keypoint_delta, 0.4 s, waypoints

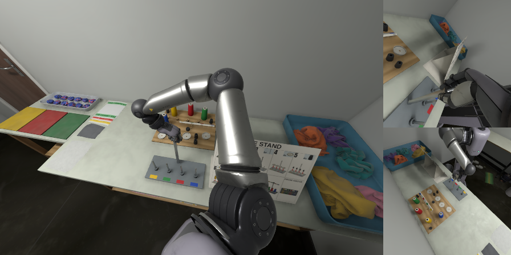R -80 475 345, 0 100 1, 98 0 -20, 6, tips 11 30 104, 19 47 104, 4 50 104, -9 36 47. Base. Head -45 49. Camera 716, 0 75 66, 100 0 0

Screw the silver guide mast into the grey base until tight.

R501503500519500512483500485t504522490i499492497m500487494r500500500 B500500500
